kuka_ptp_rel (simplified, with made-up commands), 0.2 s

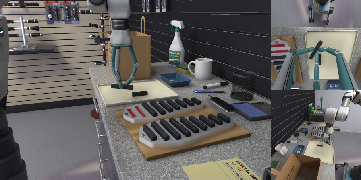R joints 128 28 -111 119 114 -73 15, 497 -28 64, 0 0 -100, 39 92 0, 11, tips 0 -12 200, 8 9 199, -9 9 199. Torso joints 288. Base. Camera 432 -833 323, 13 94 -33, 99 -14 -1

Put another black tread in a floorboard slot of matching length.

PTP_REL {A1 1.76, A2 4.18, A3 -3.20, A4 0.28, A5 -0.02, A6 -0.13, A7 8.89}
GRIP(0.0)
